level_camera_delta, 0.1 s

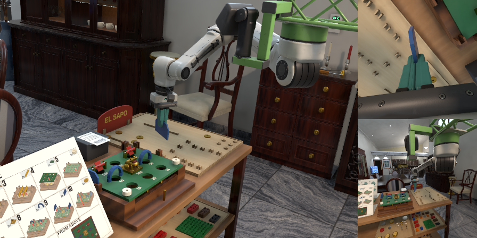R -22 552 1433, 0 100 0, -88 0 -47, 5. Base. Camera 720, 3 35 94, 100 -8 0

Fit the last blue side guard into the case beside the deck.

R485494476500482500495 B500500500
